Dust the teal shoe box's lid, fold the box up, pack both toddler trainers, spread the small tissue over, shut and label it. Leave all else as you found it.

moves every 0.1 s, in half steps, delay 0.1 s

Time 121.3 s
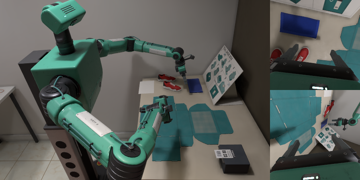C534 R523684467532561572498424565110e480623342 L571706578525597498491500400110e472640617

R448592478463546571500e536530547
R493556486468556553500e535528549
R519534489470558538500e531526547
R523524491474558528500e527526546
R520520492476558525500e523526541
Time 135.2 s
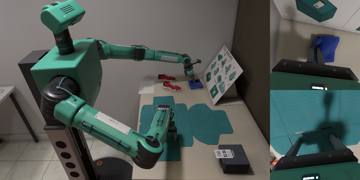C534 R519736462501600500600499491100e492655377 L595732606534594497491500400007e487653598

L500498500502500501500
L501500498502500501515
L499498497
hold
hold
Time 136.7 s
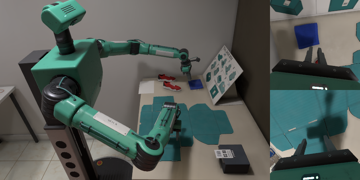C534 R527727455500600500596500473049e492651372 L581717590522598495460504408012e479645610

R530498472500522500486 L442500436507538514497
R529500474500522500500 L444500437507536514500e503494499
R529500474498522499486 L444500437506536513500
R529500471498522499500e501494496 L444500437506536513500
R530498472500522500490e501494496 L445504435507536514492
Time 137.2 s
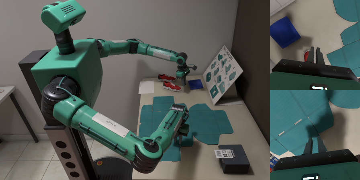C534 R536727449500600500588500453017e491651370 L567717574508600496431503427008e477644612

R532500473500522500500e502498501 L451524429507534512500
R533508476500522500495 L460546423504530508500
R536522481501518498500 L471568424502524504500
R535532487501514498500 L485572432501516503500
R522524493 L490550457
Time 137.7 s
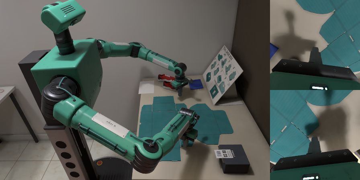C534 R545730442499600500578501438000e491651370 L557729555500600500415500448000e481649607

L497516483500502500500
hold
R496498499
hold
L498498499
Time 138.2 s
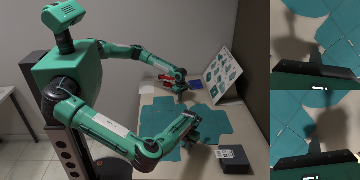C534 R547732442500600500577500436000e491652371 L556733551500600500413500450000e482652603

L497498501
R497500501
hold
hold
hold
R498514503500502500500 L498514492
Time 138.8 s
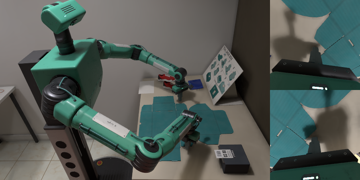C534 R547733442500600500577500436000e491652372 L556733551500600500413500450000e482652603

R497528508 L495528485
R498522511 L495522482
R500506512498500499500 L497504483
R500502514 L497502483
R500498512 L499498490
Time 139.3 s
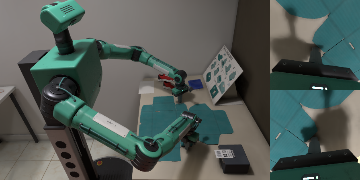C534 R547736444500600499576499435000e492654374 L555736549500600500414500450000e483654601

R500490507 L497490493
R500482507 L498480492
R498468511 L498468489
R498462513 L497462483
R498462518e511482505 L496462481
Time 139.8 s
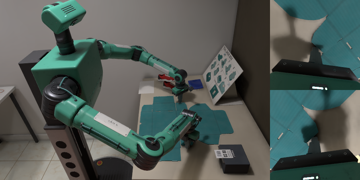C534 R547733445500600498576499435000e492653374 L556733548500600501414500450000e483653602

R500466519 L496466476e508488498
R499468523 L496470473e511488495
R500476522 L496476476
R497500501 L498500496
R496524481 L501524517
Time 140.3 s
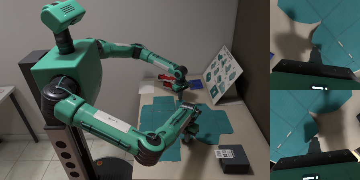C534 R548725448500600498576499436000e495649375 L555725545500600501414501450000e485650602

R495536471 L501536527
R496532473 L501532524498500499500
R495518482 L499518516
hold
hold
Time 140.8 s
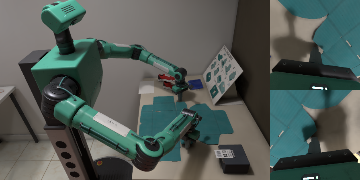C534 R547732443500600499577500436000e492652372 L556732550500600500413500450000e483652603

hold
R500512500 L499508494
R501524506503500499500 L499516490
R501520510 L497514486
R500504512503500499500 L497502483497502501500
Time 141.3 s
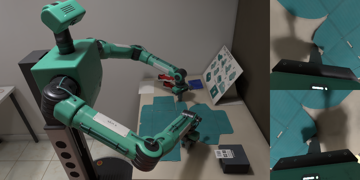C534 R547735444500600500576500436000e491653373 L556734549500600500413500450000e483653602

R499484516516500498500 L496486481484502502500
R500470519530500498500 L495472478470500502500
R498464525538500496500 L494466472463500502500
R499466531539500495500 L494466465462500504500
R500472543540500497500e482516481 L494472455462500504500
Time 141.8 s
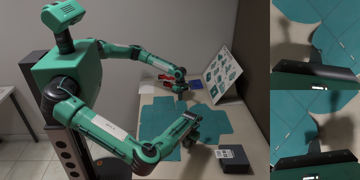C534 R548731448501598517576510436000e488655369 L555731546499598483413490451000e480653605

R502476552537500498500 L493476445465500503500
R504480555523500498500 L493480441477500502500e507508490
R505478558 L493480441
R504482560498500499500 L493484441501500498500
R503492557493500500500 L492492440507500500500
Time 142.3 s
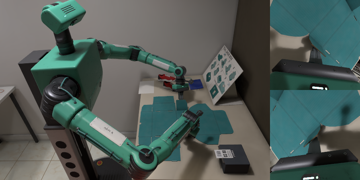C534 R549725461503591541577524441000e487658369 L554725532496592460414477455000e479655605

R504502553487500501500 L492502442513500499500
R503516550483500501500 L493516445517500499500
R503528543478500500500 L494528455521500497500
R500536536478500500500 L494534462521500497500
R500536526481500500500 L494538472520500499500
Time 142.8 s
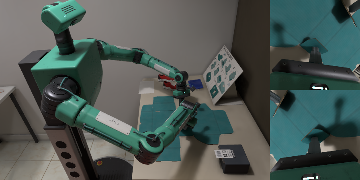C534 R550728475502596528577517438000e494657385 L553728518497596472413484453000e486658596

R500534514486500500500 L496536481516500498500
R498520506 L498520489508500498500
R497506501497500501500 L498506496
hold
hold
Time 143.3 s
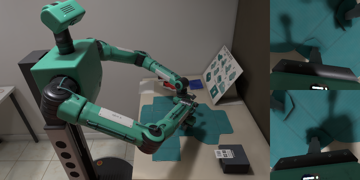C534 R551734479502598517577510437000e496658396 L553734514499599483413490451000e490660590

R495472478496500499500e508478481 L500472519506500499500
R492444450489500502500 L502442544513500499500
R487444422482500502500 L501442575518500498500
R474468409479500503500 L490468589520500499500e488464540
R451486418483500501500 L465488587517500499500
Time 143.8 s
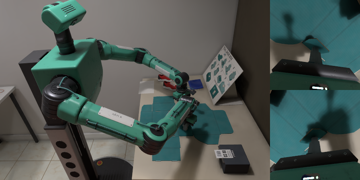C534 R549726470501600510577506436000e498652389 L553726523500600491413495450000e489655595

R425498439490500501500 L439498570512500500500
R406504457494500501500e476502439 L419502554
R400504470e475504447 L409502541
R400502477e472508451 L404504537
R400504477e472510455 L404504537
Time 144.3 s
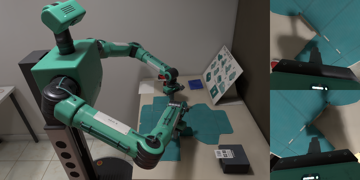C534 R530725455501600500577500436000e492650372 L537725541500600500413500450000e477649610

R400504477e471510457 L404504537
R399502479e470512461 L408502535
R397504478e469514463 L407502537
R402506479e470514466 L407506537500500500500
R410524484e470522476 L414524529
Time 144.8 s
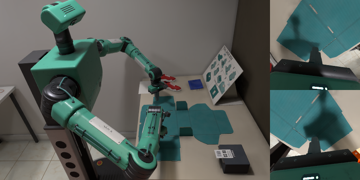C534 R504727450501600500577500436000e484653360 L512726551500600500413500450000e460641623

R423538490e473528487 L425538523
R453530495 L456528512
R483510496 L484510502
hold
L498498499
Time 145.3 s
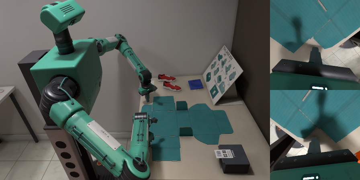C534 R488733447500600500577500436000e479658357 L497733556500600500413500450000e452638627

R499502502 L498500499
R498516506 L496514495
R499530509 L498526489502498501500
R500522514 L498520484
R500506514 L497506483
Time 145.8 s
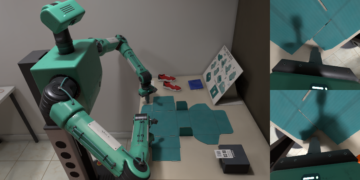C534 R489736448500600500577500436000e479660358 L497736555500600500413500450000e453640626

R499502509 L497498486
R498496506 L497494491
R499490504 L498486492
R498480506 L498478492
R499470509 L496470488
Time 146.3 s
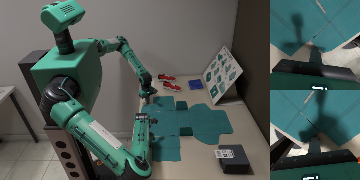C534 R489736450500600499577500436000e480661360 L497736554500600501414500449000e454641625

R500464512 L497464483
R500464514 L498464482
R500466519 L497466479
R500468522 L496470476
R500476519 L497476479
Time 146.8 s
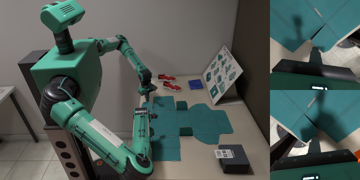C534 R489728452500600499577500436000e482658361 L497727552500600502414500449000e454639626

R498500499e502496497 L498500499
R495524478e489500481 L500524519
R496536469 L501536527
R496532473 L501530524
R495520482 L497518515
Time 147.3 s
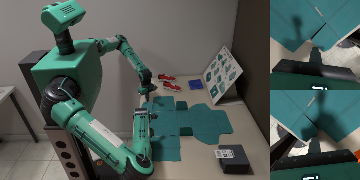C534 R489730450500600500577500436000e481658359 L497729553499600501414500450000e453639627

hold
hold
hold
R501510503 L499508494
R501520506 L499518490499502497500
R499518509 L499516487
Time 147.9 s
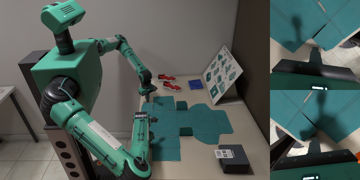C534 R489733449500600500577500436000e479659358 L497733555500600500414500450000e452639627

R500504512502500501500 L498504484497500501500
R500486514514500500500 L495486482484500502500
R500472519531500496500 L495472478470500502500
R499466523538500496500 L494464472463500502500
R499466531538500496500 L494466465462500504500
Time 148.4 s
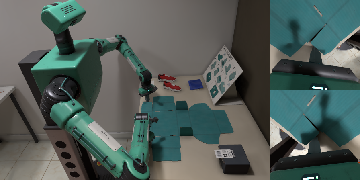C534 R489733452500599510577506436000e477660356 L497732552499599490413494450000e451638628

R501470542538500496500 L494472455462500504500
R504476553538500496500e480508487 L493476445462500504500
R504480555525500498500e501510513 L496478445476500501500
R503482557508500498500e524512537 L495480442
R502486559498500499500e538514556 L493486438503500499500
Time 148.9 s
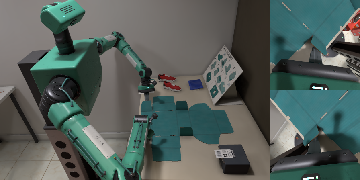C534 R490726463503592540577523441000e472661351 L496725541497592460414477455000e448634630

R504492555493500500500 L493492441507500500500e543534475
R505502554487500501500 L494504443513500499500
R503516550483500501500 L494516448518500498500
R500528543480500501500 L492528454521500497500
R500536536478500500500 L494536462523500498500
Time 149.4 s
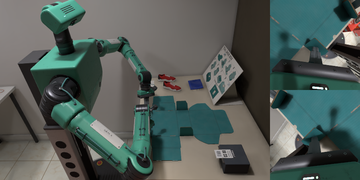C534 R492726478502595532577519439000e482665368 L495725526497595468413482453000e458644623

R501538524480500501500 L495538471520500499500
R499536516484500502500 L496536481516500498500
R498522506 L497522491508500498500
R499506502498500499500
hold
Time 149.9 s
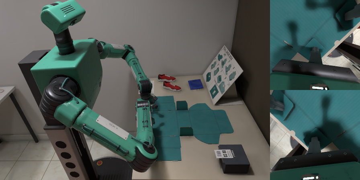C534 R492734484501599517577510437000e487668383 L494734519499598483413490451000e466655614

hold
R496472476494500501500 L500468522506500502500
R495442449487500501500 L503438547513500499500
R497444421483500501500e512450456 L511442574518500498500
R501468400478502500500 L517468590523498498500
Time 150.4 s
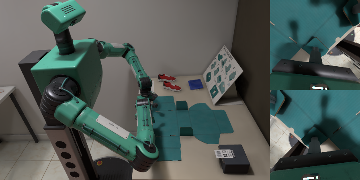C534 R492729480501599512577507436000e488665381 L495728524499599487413493450000e465651616

R518488397482510502500 L535490592517490499500
R533500399489518502500 L549500590510482499500
R542504403496526502500 L559504584506474499500
R545504405497532501500 L562504581503468499500
R547504411498534499500 L562502577500466500500
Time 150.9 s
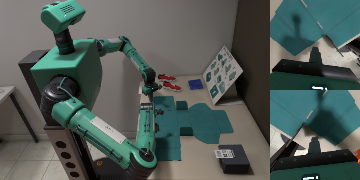C534 R498725454500600500568500427000e484656363 L505725548500600500420500440000e459640624

R548506409500534500500e466478439 L563502579500466500500
R548506409500532500500e466476442 L564502578501468498500
R549506410501532498500 L562506577501468498500
R541524419500528500500 L555524569501474498500
R532540433498520499500 L544538557500480500500
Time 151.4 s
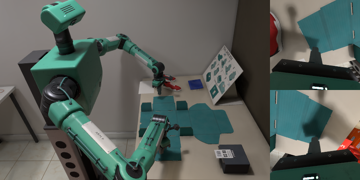C534 R511727430500600500543500410000e475651347 L523726569500600500442500418000e456637626

R519530460498510499500 L526530534
L510510511501496498500
L498498499
R496498499
hold
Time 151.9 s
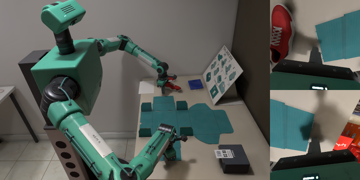C534 R516733421499600500534500406000e471652344 L529732578500600500450500413000e457639625

R498500499
R502510501 L498508496
R504526505501500498500 L497524493e513510492
R503530509 L495528489
R500516514 L497514486
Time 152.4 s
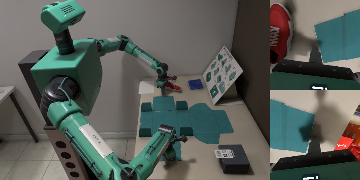C534 R517735422500600500534500406000e471653345 L529735577500600500450500413000e458640624

R502506516 L497502486
R500502514 L498496492
R501494510503498499500 L498488496
R500486512 L499480494499500502500
R500474512 L497472491
